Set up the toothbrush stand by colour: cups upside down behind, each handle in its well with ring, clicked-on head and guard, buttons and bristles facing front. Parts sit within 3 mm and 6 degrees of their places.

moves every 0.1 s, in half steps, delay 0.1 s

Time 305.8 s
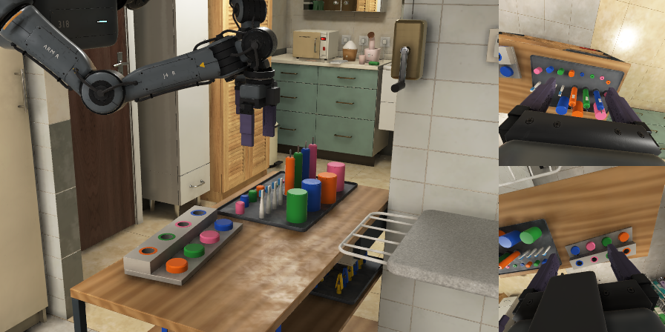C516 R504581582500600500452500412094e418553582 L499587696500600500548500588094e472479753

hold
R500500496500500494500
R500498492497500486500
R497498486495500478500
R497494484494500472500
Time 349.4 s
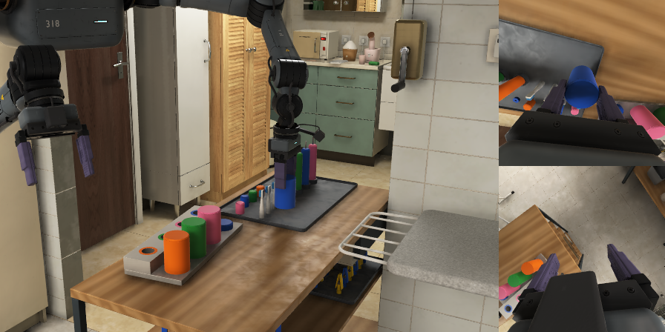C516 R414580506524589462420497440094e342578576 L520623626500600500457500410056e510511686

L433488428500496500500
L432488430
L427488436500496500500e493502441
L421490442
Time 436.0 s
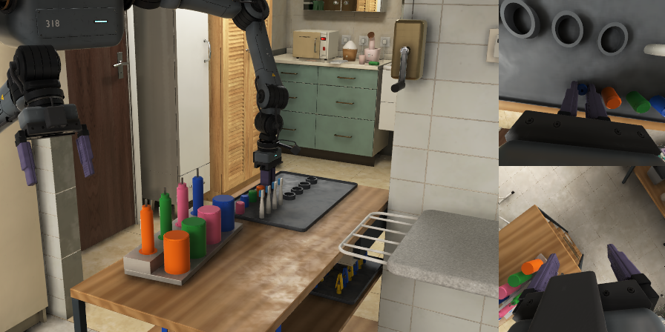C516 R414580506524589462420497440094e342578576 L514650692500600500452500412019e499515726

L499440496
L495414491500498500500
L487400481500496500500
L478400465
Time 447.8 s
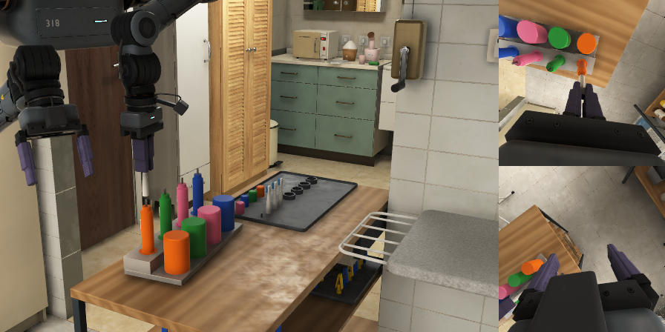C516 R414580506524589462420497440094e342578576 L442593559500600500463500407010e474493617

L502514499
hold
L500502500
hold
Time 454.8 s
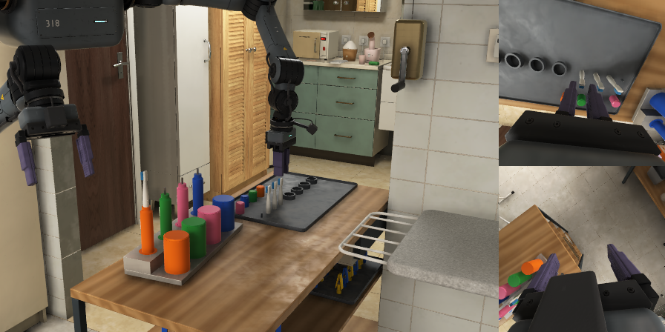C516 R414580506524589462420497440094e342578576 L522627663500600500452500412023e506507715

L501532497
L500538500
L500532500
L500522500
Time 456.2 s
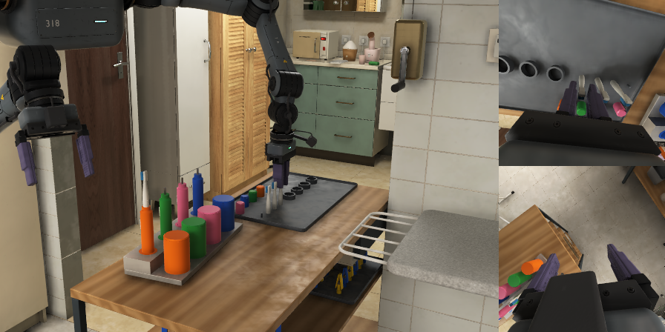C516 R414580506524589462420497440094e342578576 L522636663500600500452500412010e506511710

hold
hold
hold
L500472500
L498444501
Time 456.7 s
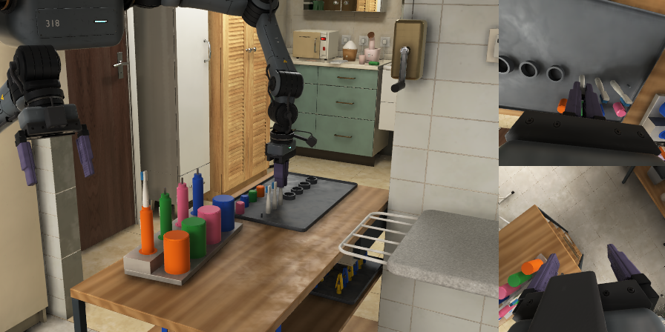C516 R414580506524589462420497440094e342578576 L522634663500600500452500412010e506510712

L489422504500498500500
L471418508
L442438509500498500500
L417464503501498502500
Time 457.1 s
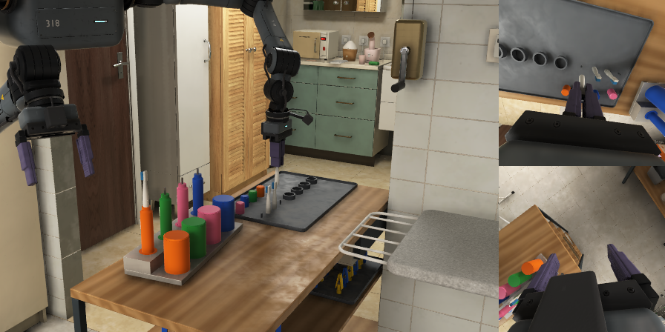C516 R414580506524589463420497440094e342578576 L518619664501600499453500412010e504504720

L413472475501496502500e503490497
L422470446
L432468430502498499500
L435468427
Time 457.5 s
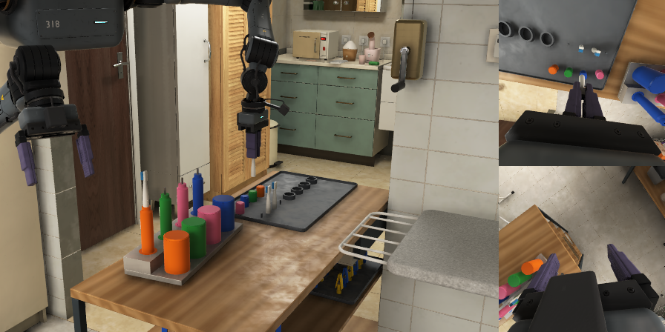C516 R414580506524589462420497440094e342578576 L498611655501600500455500411010e505502717

L439466421501498502500
L445464419499496503500
L445464419500496500500e518490405
L444466418e516484397
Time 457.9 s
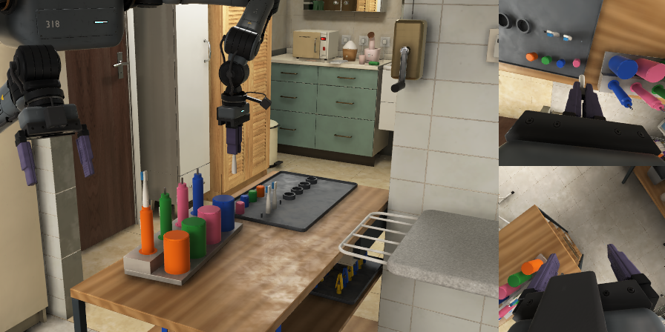C516 R414580506524589462420497440094e342578576 L486603637500600500457500410010e510502698

L448466416500498500500
L448464416501496502500
L448464416e494474396
L448466416500498500500e488462396
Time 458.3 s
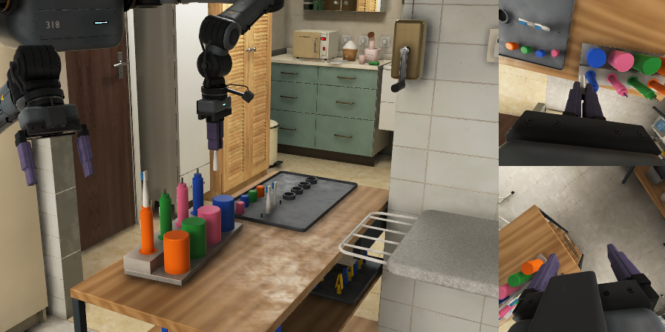C516 R414580506524589462420497440094e342579576 L474595619500600500459500409010e510498675

L450466416e478472400
L449468414498496501500e468468401
L448472416e464458407
L450472416500498500500
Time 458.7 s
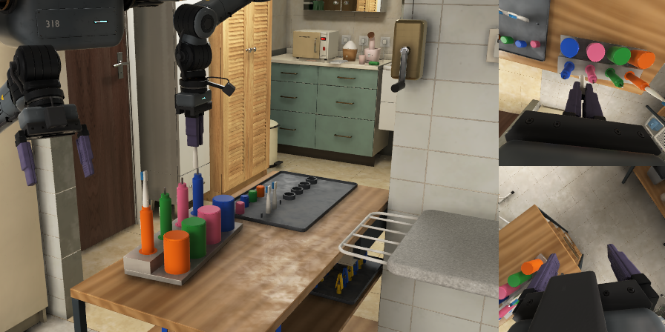C516 R414580506524589462420497440094e342578576 L463588600500600500461500408010e504490653

L448478414500498500500e451478411
L448484416500496500500e446472417
L459494429e452484434
L470506449e466500455
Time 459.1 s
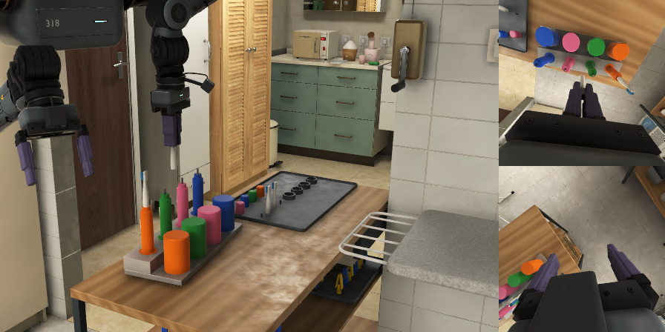C516 R414580506524589462420497440094e342578576 L452585583500600501462501407010e493485635

L482516472e483512476
L494516487
L499510496
L499504498
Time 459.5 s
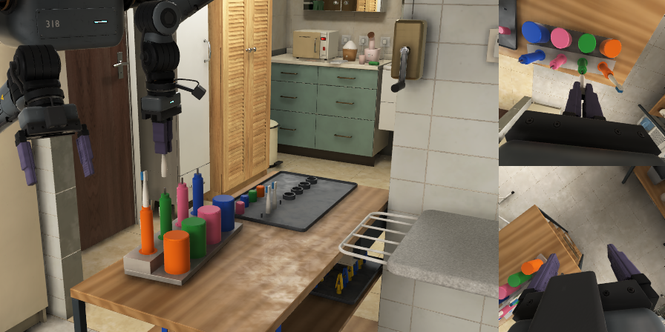C516 R414580506524589462420497440094e342578576 L450588579500600500463500407010e490487631

hold
hold
L501512502
L501524502
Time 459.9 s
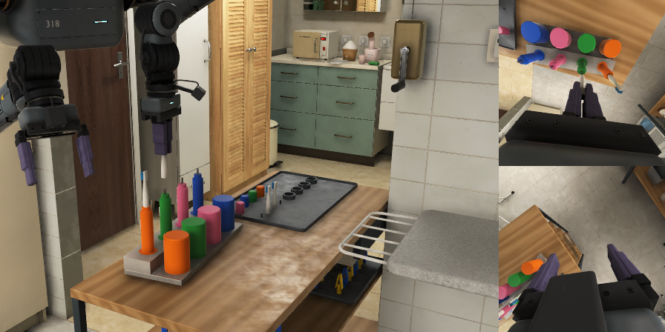C516 R414580506524589462420497440094e342578576 L450589579500600500463500407010e490488631

L500528500
L502524499
L502520499
L500516500
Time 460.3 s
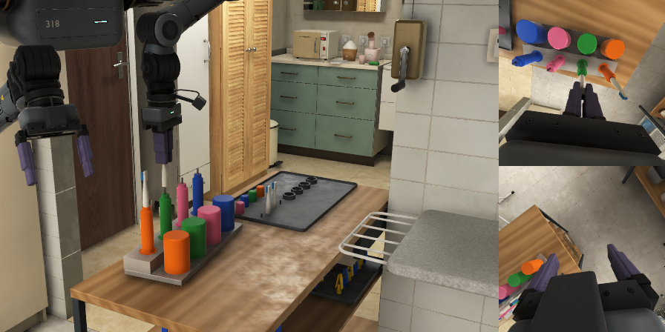C516 R414580506524589462420497440094e342578576 L450594579500600500463500407010e489492630

hold
hold
hold
L500510500
L500518500
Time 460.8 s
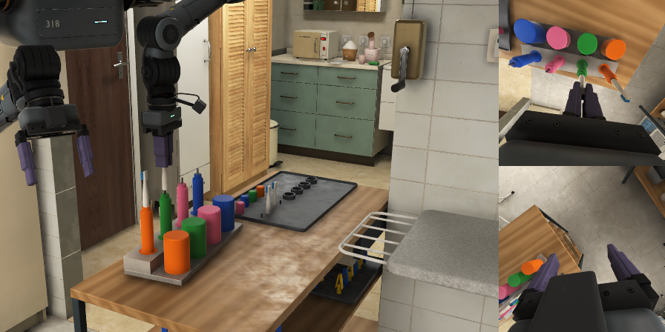C516 R414580506524589462420497440094e342578576 L450596578500600500462500407010e489492630

L498524501
L499528503
L499528504
L500532506
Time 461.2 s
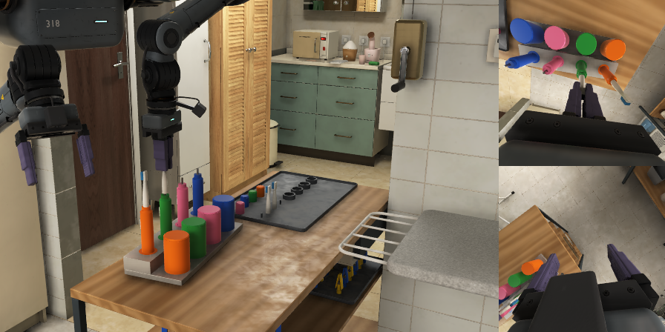C516 R414580506524589462420497440094e342578576 L450597578500600500462500407010e489494630

L498534507
L498526505
L498514507
L498502507
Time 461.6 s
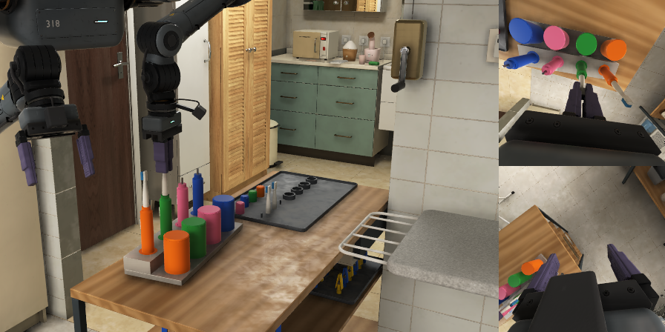C516 R414580506524589462420497440094e342578576 L450598578500600500462500407010e489494630

L499492504
L500484500
L500484500
hold
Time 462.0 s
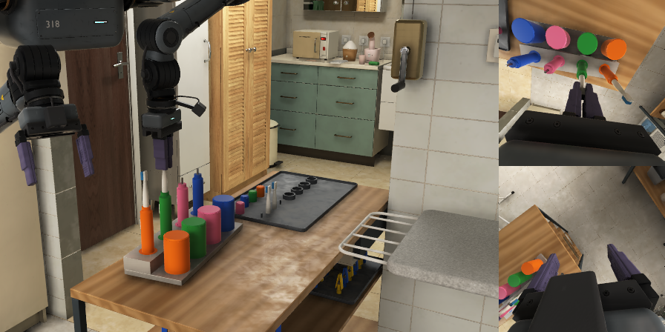C516 R414580506524589462420497440094e342578576 L450596579500600500462500407010e489493630

hold
hold
L502506499
L502512499
L500512500
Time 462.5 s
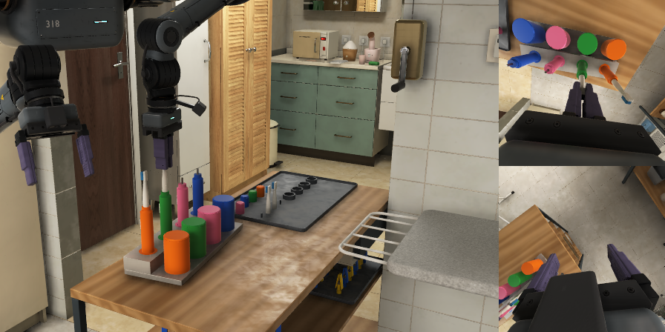C516 R414580506524589462420497440094e342578576 L450597579500600500462500407010e489494630

L500508500
L500504500
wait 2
L500502500500500500513
hold
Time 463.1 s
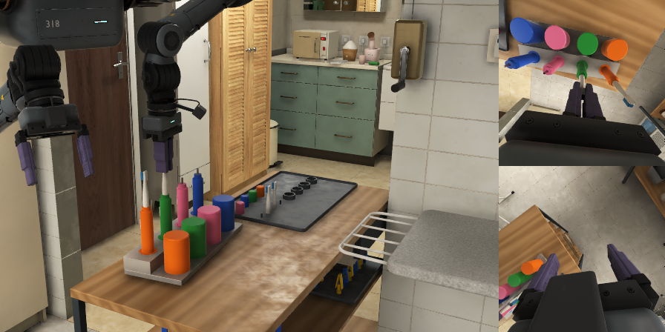C516 R414580506524589462420497440094e342578576 L450598578500600500463500407010e489495630

hold
hold
hold
hold
L500484500e500480500
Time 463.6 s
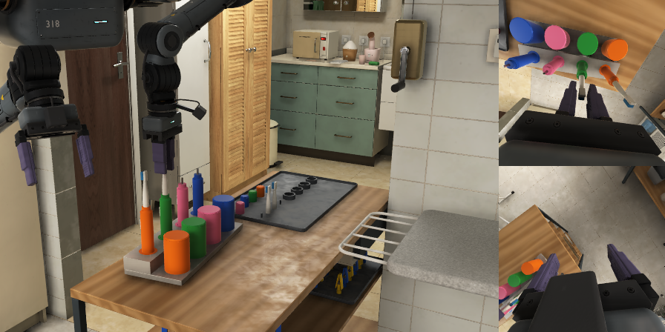C516 R414580506524589462420497440094e342578576 L450599578500600500463500407023e489495630

L500456500e501464504
L506430504500502500500
L513412514
L532430533500502500500
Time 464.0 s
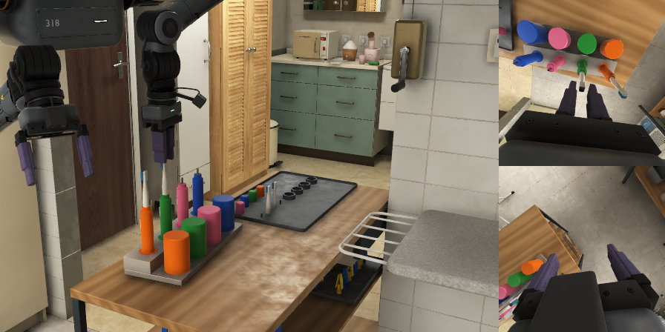C516 R414580506524589463420497440094e342578576 L450587579500600500462500408023e491485633

L555478555500504500500
L568516574
L571534577500502500500
L573540577500504500500e540512581
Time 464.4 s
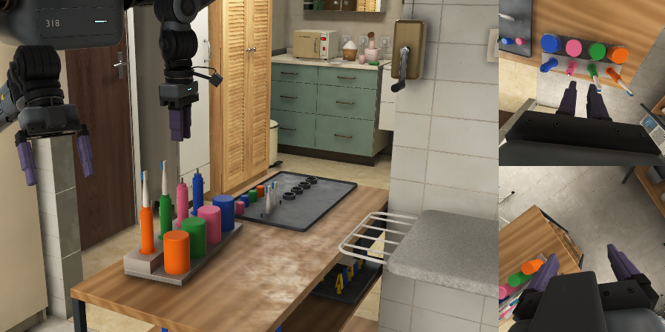C516 R414580506524589463420497440094e342578576 L463584592500600500460500408023e502484650

L573540577e534510581
L572538575500502500500
L570540575500504500500
L571542577
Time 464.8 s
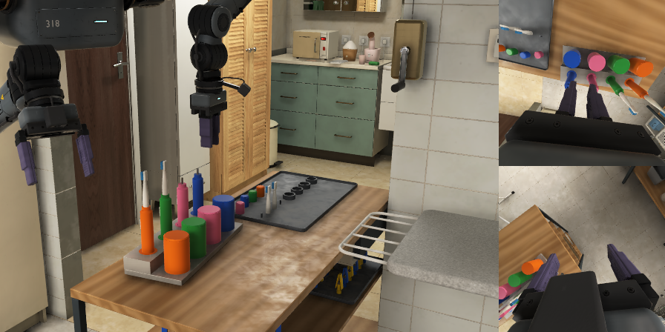C516 R414580506524589463420497440094e342578576 L478592609500600500458500409023e509488668

L573540577502502499500
L570540575500504500500e509532590
L571540573e505532589
Re500500500 L571540577500502500500e499538589
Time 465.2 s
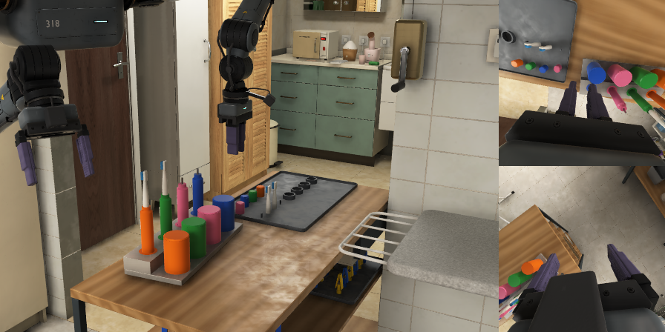C516 R414580506524589462420497440094e342578576 L494601625499600500455499411023e511494688

L572540575e492532583
L564552571502504499500
L557566557499504498500e492534539
L539572540499504498500e493542523
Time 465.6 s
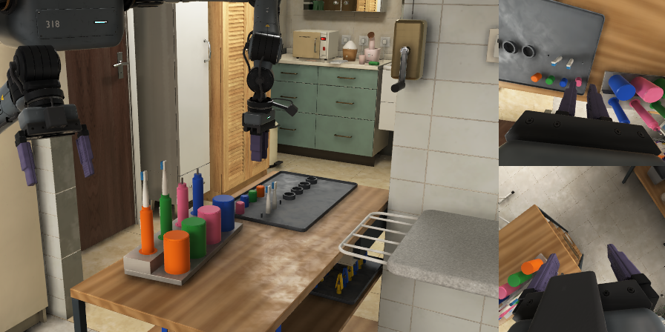C516 R414580506524589463420497440094e342578576 L509612641500600500453500412023e510501702

L519566523
L506552504
L501534497
L500520500
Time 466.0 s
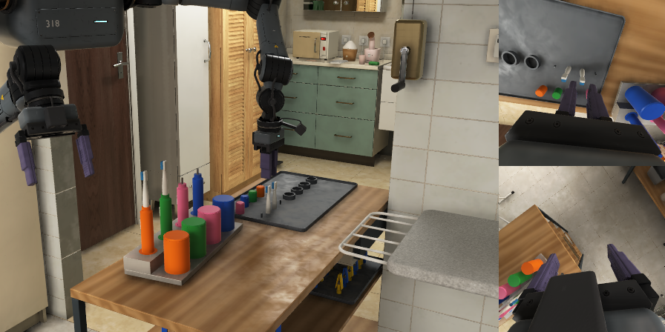C516 R414580506524589462420497440094e342578576 L513625645500600500452500412023e509507701

hold
hold
hold
L500516500
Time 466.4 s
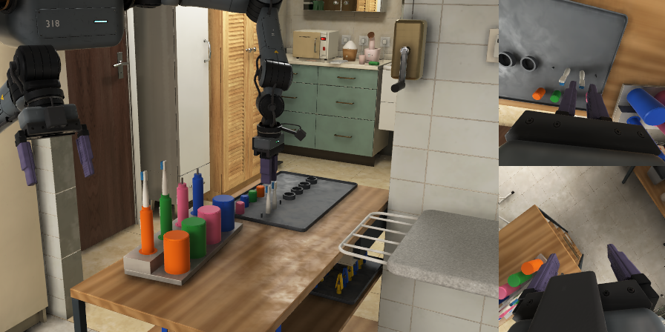C516 R414580506524589462420497440094e342578576 L513627645500600500452500412023e509508701

L500532500
L498536501
L500530500
L500522500
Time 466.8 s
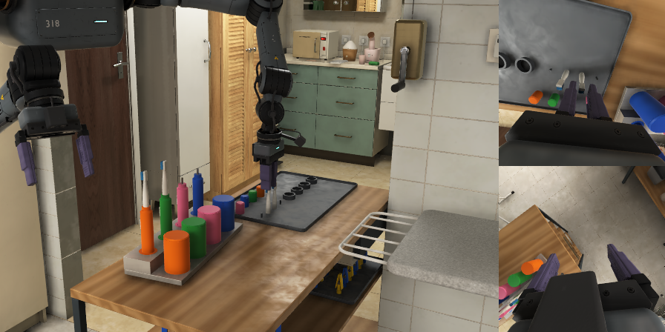C516 R414580506524589462420497440094e342578576 L513633645500600500452500412023e509512698

L500514500
L500508500
hold
hold
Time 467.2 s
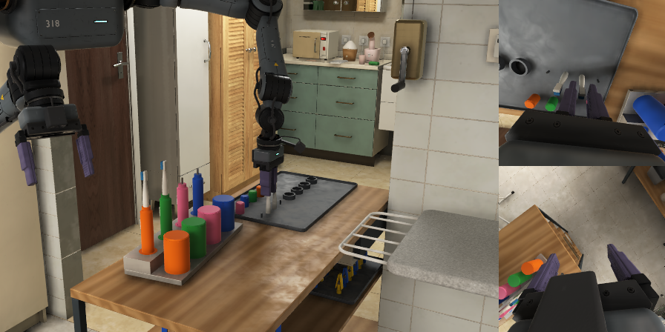C516 R414580506524589462420497440094e342578576 L513636645500600500452500412023e509513697

hold
L500498500500500500477
hold
hold
hold
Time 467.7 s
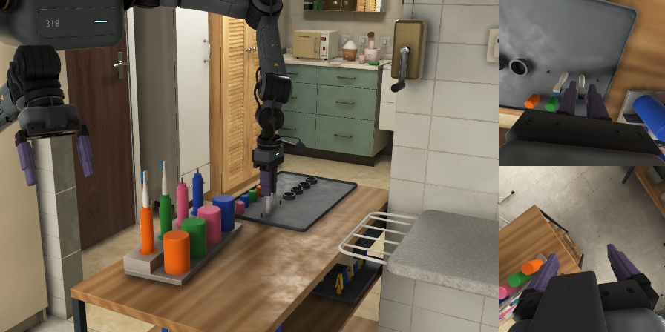C516 R414580506524589462420497440094e342578576 L513636645500600500452500412023e509513697

hold
hold
hold
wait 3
L500474500
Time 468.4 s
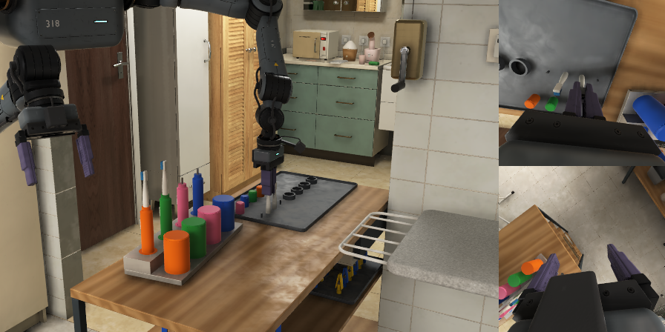C516 R414580506524589462420497440094e342578576 L513636645500600500452500412010e509513697

L497448497
L482434483
L461432467501498502500e505470496
L447438455501496502500e507474477
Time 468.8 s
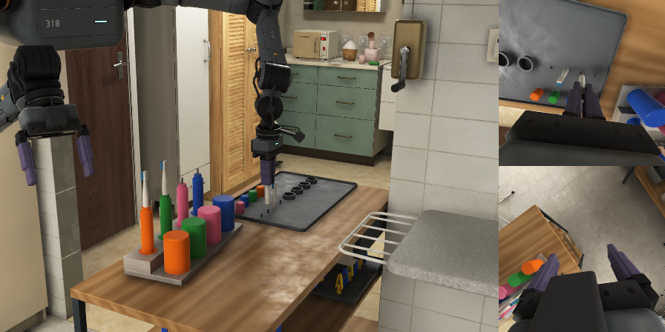C516 R414580506524589463420497440094e342578576 L510624643500600500452500412010e509507700

L440446447500496500500e507482464
L434450444500496500500e505486454
L432450443500496500500
L434450442501496502500
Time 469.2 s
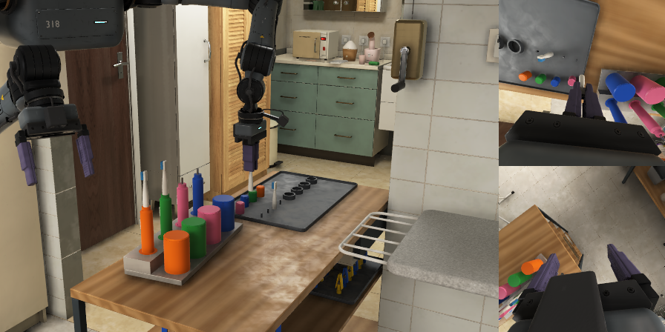C516 R414580506524589462420497440094e342578576 L496612631500600500455500411010e511503691

L432452443501496502500
L432452443500496500500
L434454442500496500500
L433454440500496500500e489482419
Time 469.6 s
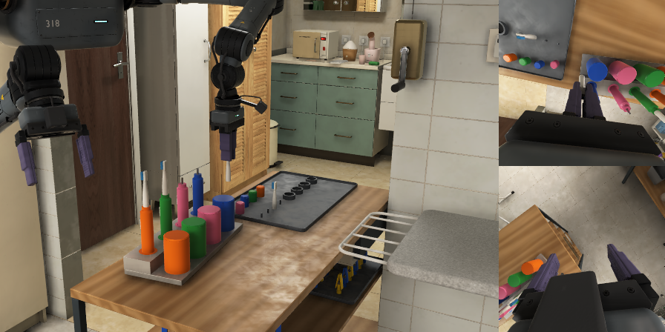C516 R414580506524589462420497440094e342578576 L482601619500600500458500409010e510500676

L431454441500496500500e485472414
L431456441500496500500e479456412
L433458445501496502500e474458418
L444466454501496502500e472464431
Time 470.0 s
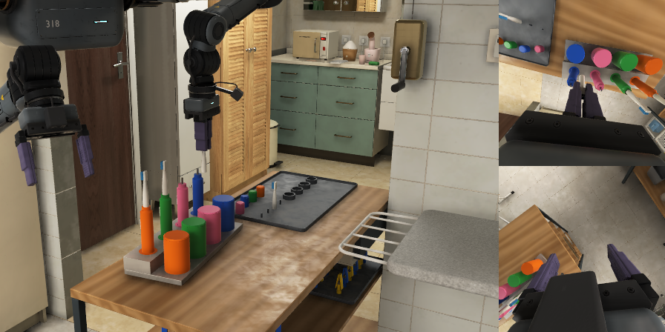C516 R414580506524589462420497440094e342578576 L467591606500600500461500408010e506493657

L459478466e476468449
L473490477500498500500e481478464
L484498484
L491502492
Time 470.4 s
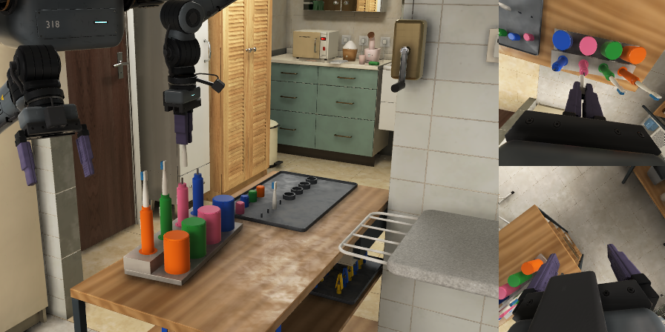C516 R414580506524589462420497440094e342579576 L459587599500600500463500407010e502488650

hold
hold
hold
L500512500
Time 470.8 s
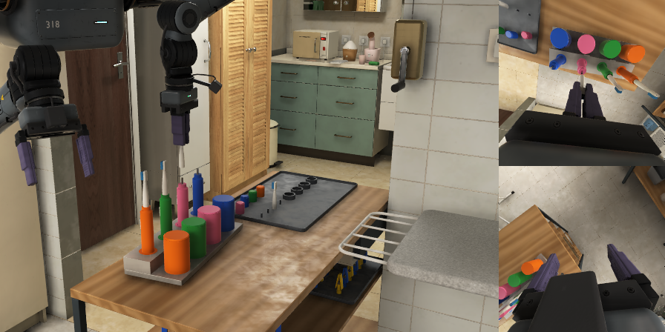C516 R414580506524589462420497440094e342579576 L458587598500600500463500407010e501488648

L502524499
L500528500
L500526500
L500520500
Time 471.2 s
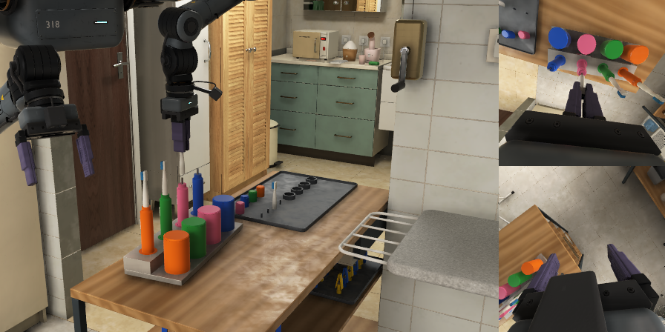C516 R414580506524589462420497440094e342579576 L458593598500600500463500407010e501492648

L500516500
hold
hold
hold
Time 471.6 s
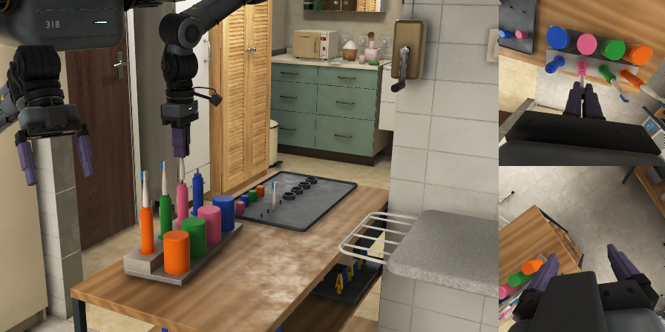C516 R414580506524589462420497440094e342579576 L458595598500600500463500407010e501493647

L500510500
L500518500
L498524501
L499526503
L499528503
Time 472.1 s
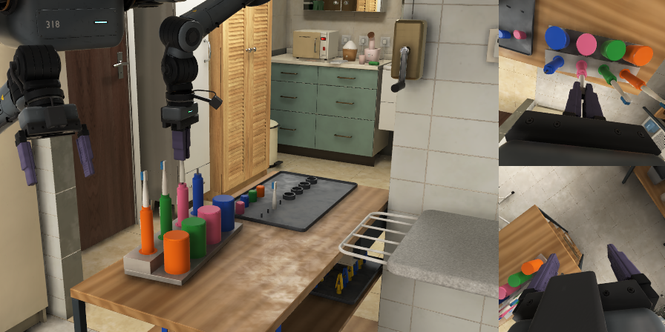C516 R414580506524589462420497440094e342578576 L458597598500600500463500407010e501495647

L499530504
L499524504
hold
L498512505
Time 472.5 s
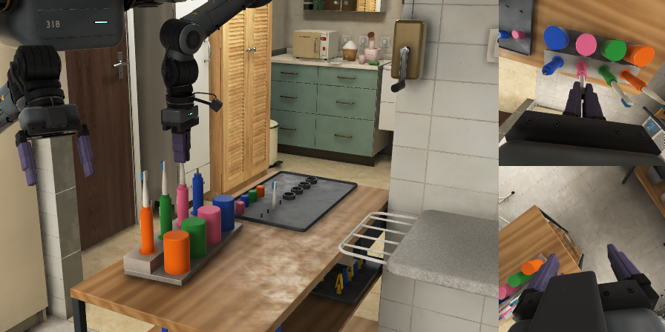C516 R414580506524589462420497440094e342579576 L458598598500600500463500407010e501495647

L499502504
L499492503
L501482502
L500484500
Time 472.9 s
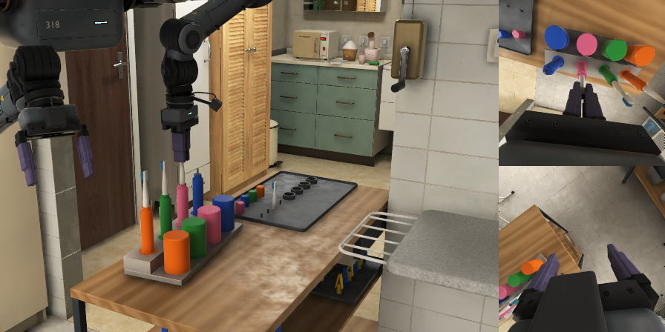C516 R414580506524589462420497440094e342579576 L458597598500600500463500407010e501494647

hold
hold
L500500500
hold
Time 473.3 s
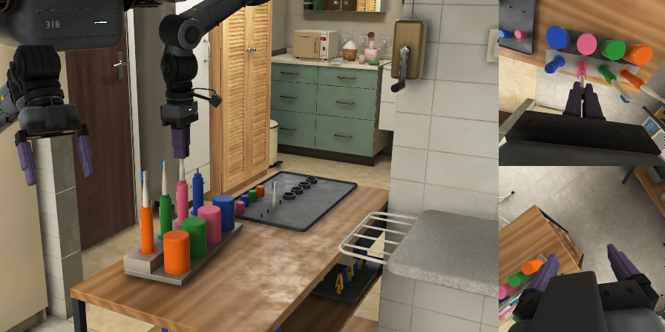C516 R414580506524589462420497440094e342579576 L458596598500600500463500407010e501494647

L500506500
L500512500
L500512500
L501508497
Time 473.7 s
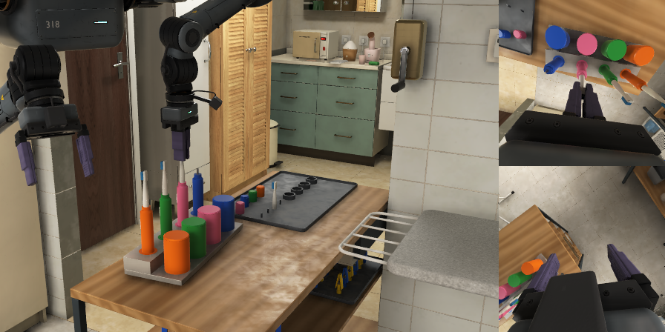C516 R414580506524589462420497440094e342579576 L458598598500600500463500407010e501495647

L501504497
hold
hold
L500502500500500500518
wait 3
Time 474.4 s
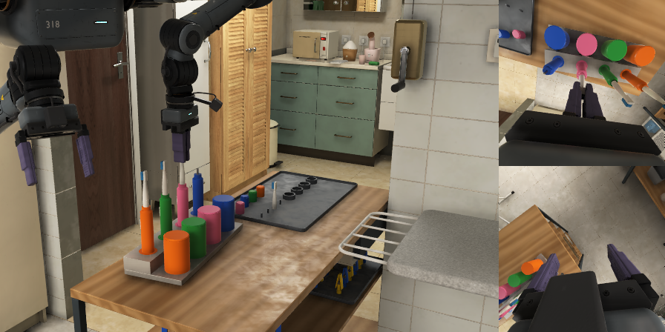C516 R414580506524589462420497440094e342579576 L458598598500600500463500407010e501496647

hold
hold
L500484500e500480500
L500458500500502500500e502468506
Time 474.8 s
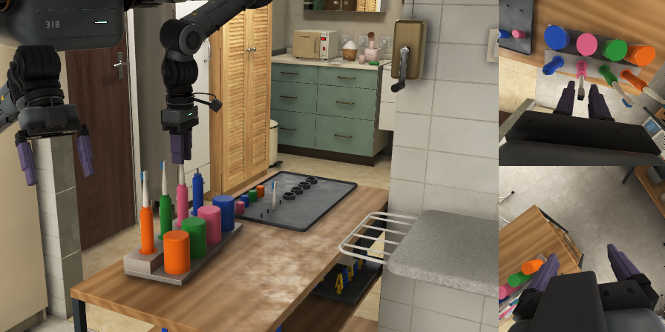C516 R414580506524589462420497440094e342578576 L458598598500600500463500407028e501494647

L506432504e506454517
L513414514500502500500e508440531
L531434530500504500500e514444548
L553490550e525480567
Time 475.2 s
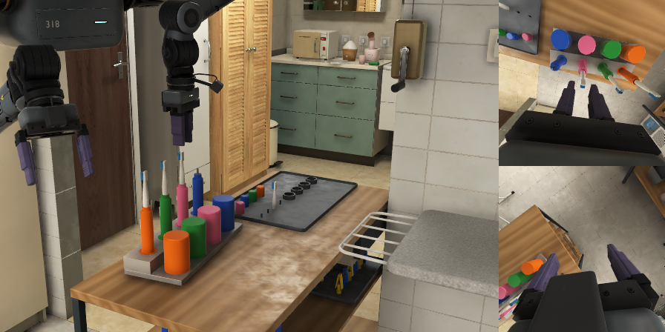C516 R414580506524589462420497440094e342578576 L460583600500600499461500408028e503483654

L566532564500504500500e528512577
L571550567500504500500e528526581
L571554565500504500500e524526583
L569556565
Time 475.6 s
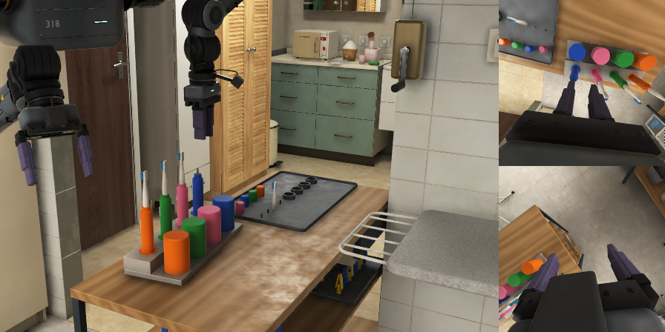C516 R414580506524589463420497440094e342578576 L474589613500600500459500409028e509487671

L569556565502502499500
L568554563500504500500
L569554565500504500500e504536579
Re499500498 L569554565500504500500e499546583
